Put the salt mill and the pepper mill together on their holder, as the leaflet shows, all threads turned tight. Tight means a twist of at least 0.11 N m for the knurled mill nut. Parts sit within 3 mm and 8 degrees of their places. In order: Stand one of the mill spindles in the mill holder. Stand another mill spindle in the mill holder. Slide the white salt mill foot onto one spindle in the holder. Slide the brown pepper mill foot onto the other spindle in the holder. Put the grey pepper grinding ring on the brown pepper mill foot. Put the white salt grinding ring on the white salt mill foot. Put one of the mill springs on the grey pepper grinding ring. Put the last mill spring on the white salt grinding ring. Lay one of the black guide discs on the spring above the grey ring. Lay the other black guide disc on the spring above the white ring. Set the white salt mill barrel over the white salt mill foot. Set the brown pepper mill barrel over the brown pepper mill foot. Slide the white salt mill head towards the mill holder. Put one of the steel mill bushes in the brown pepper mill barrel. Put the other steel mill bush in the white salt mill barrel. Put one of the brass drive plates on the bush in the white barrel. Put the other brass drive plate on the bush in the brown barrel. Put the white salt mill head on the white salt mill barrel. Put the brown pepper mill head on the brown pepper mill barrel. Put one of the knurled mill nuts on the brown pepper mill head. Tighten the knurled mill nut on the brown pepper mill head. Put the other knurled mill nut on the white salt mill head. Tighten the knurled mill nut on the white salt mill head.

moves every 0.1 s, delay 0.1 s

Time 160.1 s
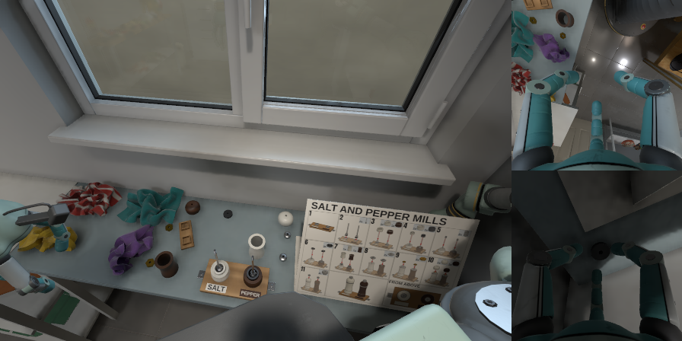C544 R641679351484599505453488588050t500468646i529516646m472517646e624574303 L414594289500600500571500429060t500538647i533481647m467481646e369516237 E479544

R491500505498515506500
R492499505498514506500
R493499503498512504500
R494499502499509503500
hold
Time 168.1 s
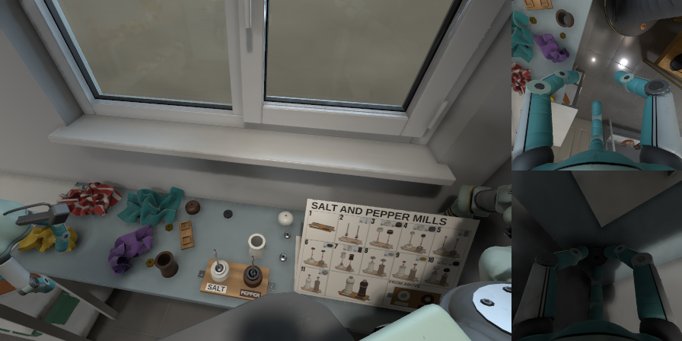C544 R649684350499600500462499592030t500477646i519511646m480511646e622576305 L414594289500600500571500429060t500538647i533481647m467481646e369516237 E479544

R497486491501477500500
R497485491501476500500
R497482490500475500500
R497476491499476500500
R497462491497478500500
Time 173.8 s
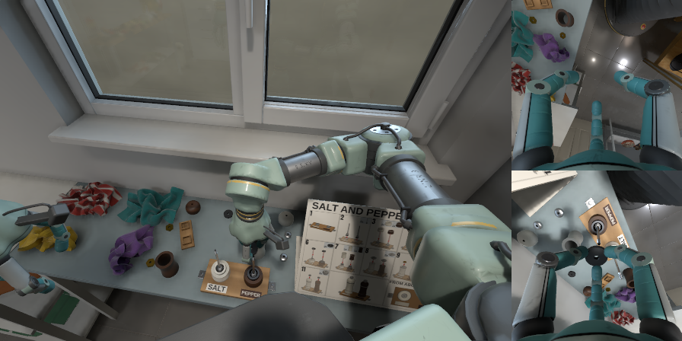C544 R498640323500600499406500466030t500477646i519511646m480511646e566575341 L414594289500600501571500429060t500538647i533481647m467481646e370515237 E479544

hold
hold
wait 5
R503500495
R505503491
R506508490
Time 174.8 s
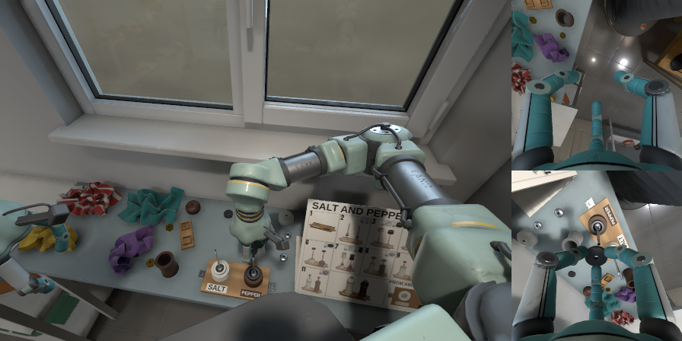C544 R498640322500600499406500466030t500477646i519511646m480511646e566575341 L414594289500600501571500429060t500538647i533481647m467481646e370515237 E479544

R505512492m510496496
R504512495
R502510497
hold
hold
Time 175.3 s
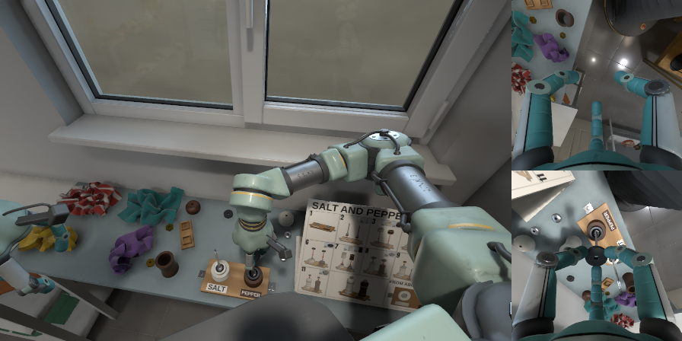C544 R500644320500600499406500466030t500477646i519511646m480511646e566578340 L414594289500600501571500429060t500538647i533481647m467481646e370515237 E479544

hold
hold
R501509499
R501520499
R501537499
R501548499
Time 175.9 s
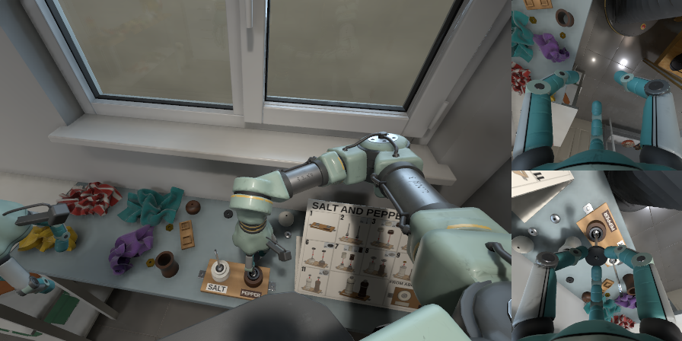C544 R499650320500600499406500466030t500477646i519511646m480511646e566582339 L414594289500600501571500429060t500538647i533481647m467481646e370515237 E479544

R501551498i491494495m510497496e498529490
R501547498
R501535499
R501524499
R501512499
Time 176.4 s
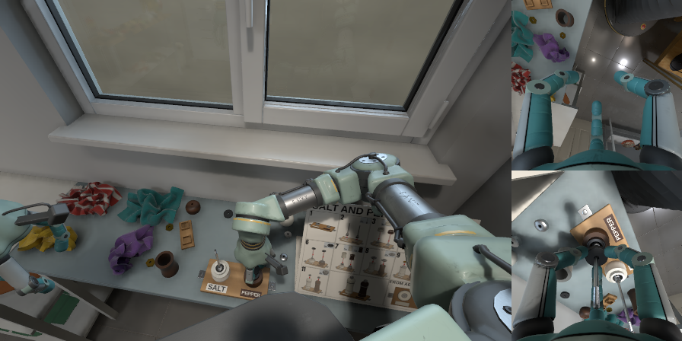C544 R500667320500600499406500466030t500477646i520510646m481512646e566592335 L414593289500600501571500429060t500538647i533481647m467481646e370515237 E479544

hold
Ri489495496m508495497
hold
hold
Rt500503499i495497498m505498498
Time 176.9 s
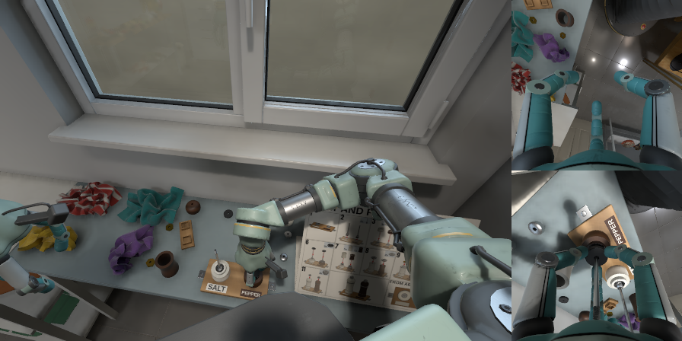C544 R500669320500600499406500466030t500477646i519511646m480511646e566593334 L414593289500600501571500429060t500538647i533481647m467481646e370515237 E479544

R501497500t500501500i501500500m501500500
Rt500498500i502500500m499501500
R500495500t500497500i503501500m498502500
R500489499t500496500i503501500m497502500
R501479499t500493500i507504500m494504500
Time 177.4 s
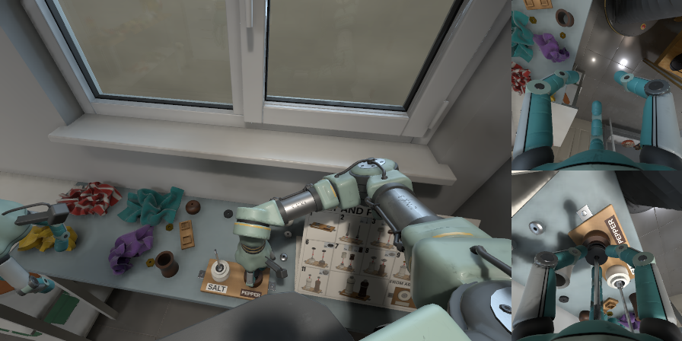C544 R500668320500600499406500466034t500474646i522511647m479513646e566592335 L414593289500600501571500429060t500538647i533481647m467481646e370515237 E479544

R501460499i506504500m494503500
R500444501500499500500i505504500
R497436509502497499500t500498500m497501500
R493438519503494498500
R486454537505489496500
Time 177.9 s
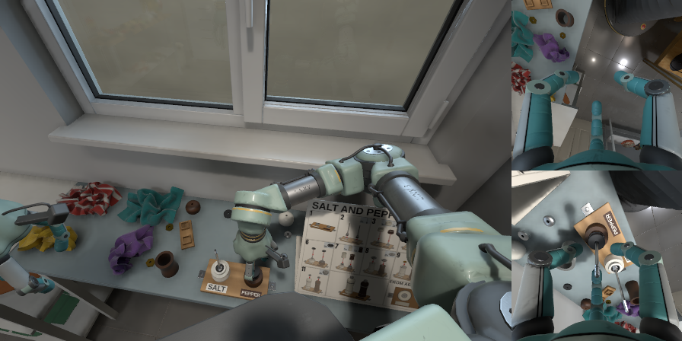C544 R499651321500600500407500464049t500468646i528516647m472516646e565580339 L414593289500600501571500429060t500538647i533481647m467481646e370515237 E479544

R480473552507485495500e474461513
R476493562509482493500e467471510
R475508565510481492500
R475520564510480492500
R477529562509480491500
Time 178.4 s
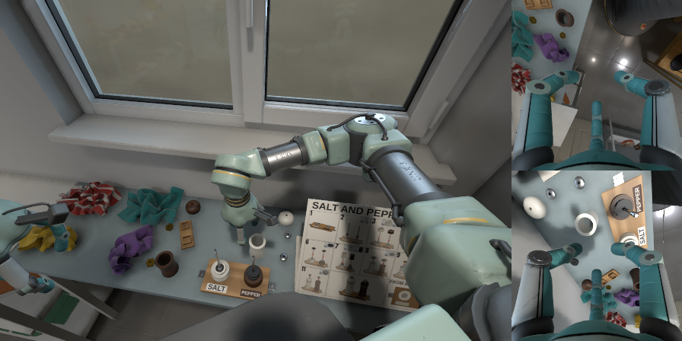C544 R491644343507599511417512446050t500467647i528516647m472516646e553569343 L414593289500600501571500429060t500538647i533481647m467481646e370515237 E479544

R478536559509480491500
R479541557509481491500
R479544555509481490500
R480545554509482490500
R482545549508483490500
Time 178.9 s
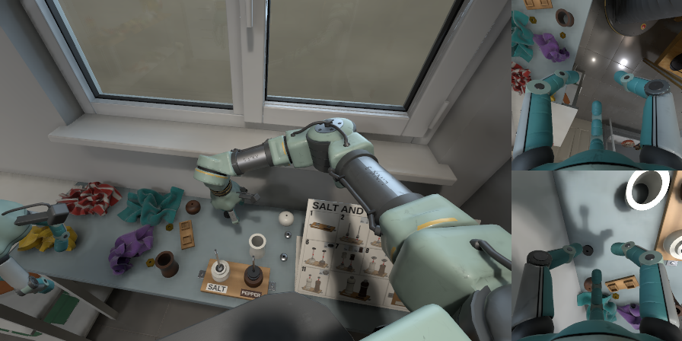C544 R481659367516596525437529428050t500467647i528516647m472516646e534576340 L414593289500600501571500429060t500538647i533481647m467481646e370515237 E479544

R483544545507484491500
R488540532505488493500
R494535519
R499525507502497498500
hold
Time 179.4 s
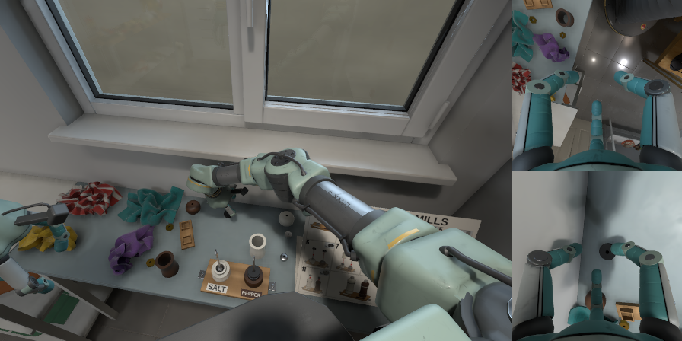C544 R476675383520592534454540421050t500467647i528516647m472516646e518588331 L414593289500600501571500429060t500538647i533481647m467481646e371515236 E479544

R502505499501499500500
R502501499
hold
hold
hold
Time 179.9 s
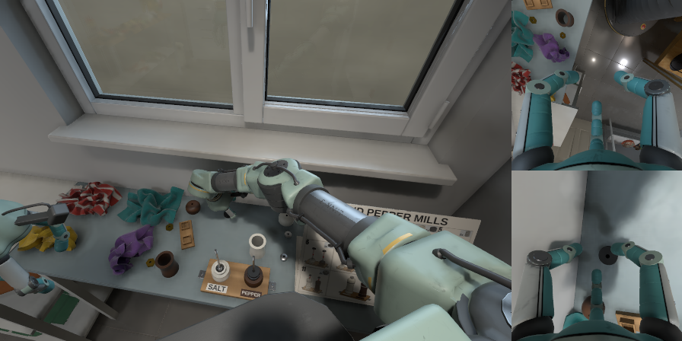C544 R476678383521591535455541421050t500467647i528516647m472516646e517590330 L414593289500600501571500429060t500538647i533481647m467481646e371515237 E479544

hold
hold
hold
R502498498
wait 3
R503503500
R504508500
R504512500
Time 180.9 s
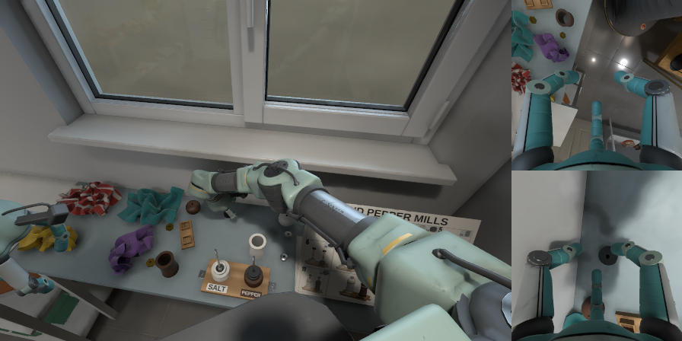C544 R476679383520591535455541421050t500467647i528516647m472516646e516591329 L414593289500600501571500429060t500538647i533481647m467481646e371515237 E479544

R504511499500501501500
hold
hold
R502500499500500500500
hold
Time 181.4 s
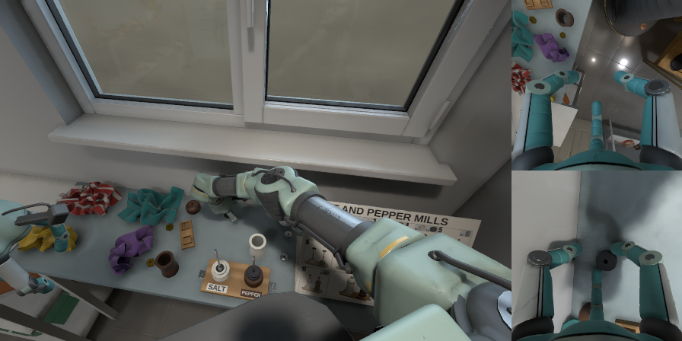C544 R476683384520591535454540421050t500467647i528516647m472516646e515593327 L414593289500600501571500429060t500538647i533481647m467481646e371515237 E479544

hold
hold
hold
R501498498t500505500i495497500m504498500
R501499497
Rt500505500m504498500
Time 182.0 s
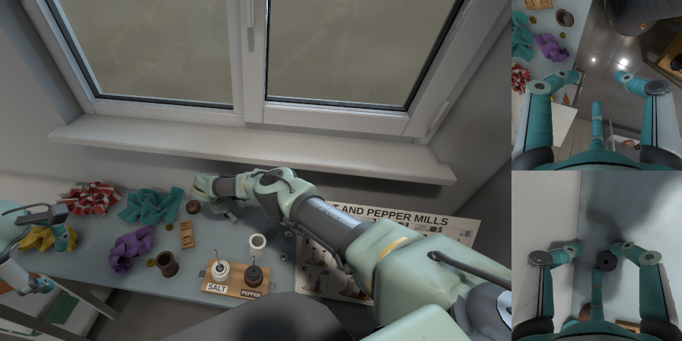C544 R476683384520591535454541421042t500471646i525514647m475515646e514593327 L414593289500600501571500429060t500538647i533481647m467481646e371515237 E479544

R502500498t500505500i495497500m504498500
Rt500505500m504498500
R502500498t500501499i498499499m502499499
R502499498t500502499i494497498m505497498
Rt500505498i490495496m509495496
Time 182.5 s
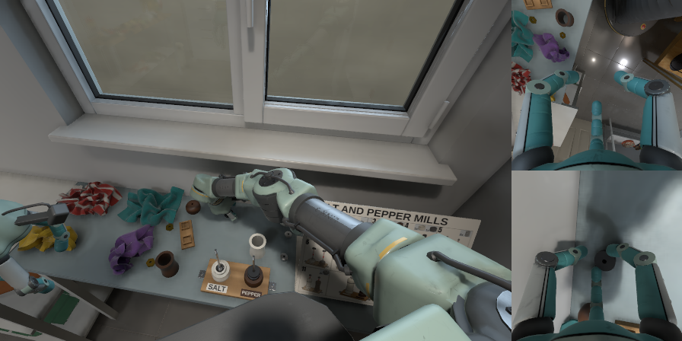C544 R476683383520591535454541421035t500475646i523512646m477512646e514594327 L414593289500600501571500429060t500538647i533481647m467481646e371515237 E479544

R501497495t500506498i489495496m510495496
R500496491t500507498i489495496m512495496
R499496483t500504499i489497496
R498496475
R498497470t500494503i501505502m501504502
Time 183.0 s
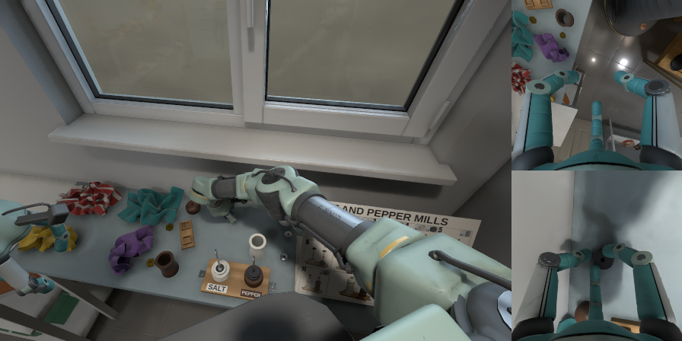C544 R475683379520591535454541421025t500483644i520507645m479508645e517593328 L414593289500600501571500429060t500538647i533481647m467481646e371515237 E479544

R497497469
R498498474i501506502m501505502
R499499480i501505501m500504501
R500499488
hold
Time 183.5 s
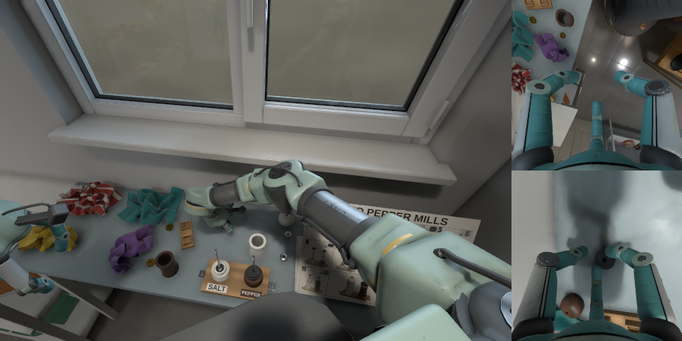C544 R474682370520591535454541421031t500477647i521512647m480512647e520591331 L414593289500600501571500429060t500538647i533481647m467481646e371515237 E479544

hold
Ri500502500
Ri500501500
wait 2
Ri499500500
Rm500501500
Ri499499500
hold
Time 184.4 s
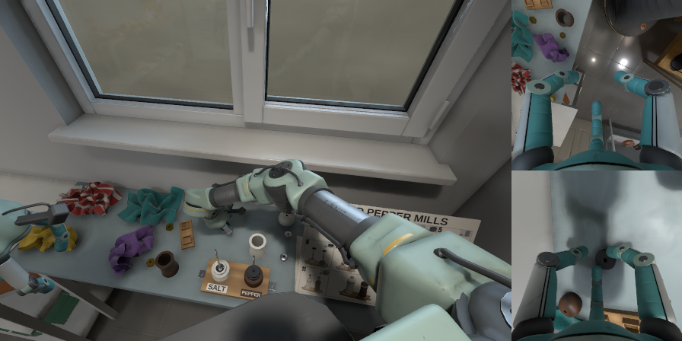C544 R474682370520591535454541421032t500477647i521513647m479512647e520591331 L414593289500600501571500429060t500538647i533481647m467481646e371515237 E479544

Rt500492500i506503499m494505499
R501499499t500490500i509505499m490507499
R501498499i510506499m489507499
Rt500496500i505502500m495502500
R501494499i501500501m499499501
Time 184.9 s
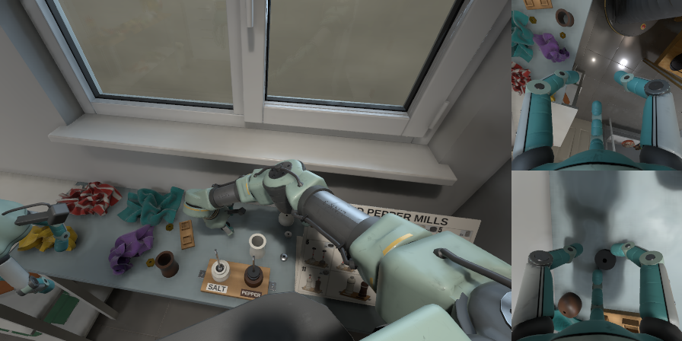C544 R474682369520591535454540421053t500467647i530518646m470519646e520591330 L414593289500600501571500429060t500538647i533481647m467481646e371515237 E479544

R502489499499500501500
R502484500496500503500
R502480500490500506500m501499500
R501480498485500509500
R498481495481500511500
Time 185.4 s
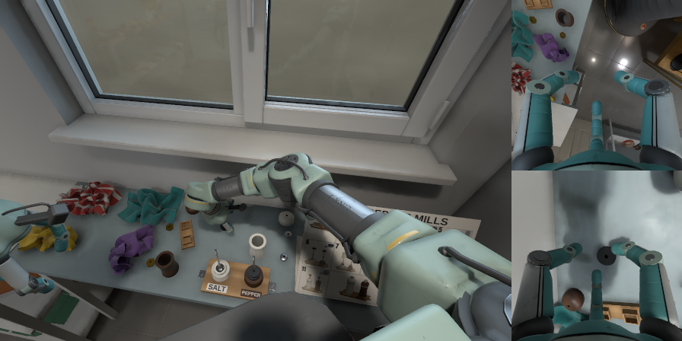C544 R474677369516595527452532418051t500467647i529517647m471517647e524587334 L414593289500600501571500429060t500538647i533481647m467481646e371515237 E479544

R498488493480500512500
R498497495480500512500
R500506497483499511500
R501512498488500507500
R502512499494500504500
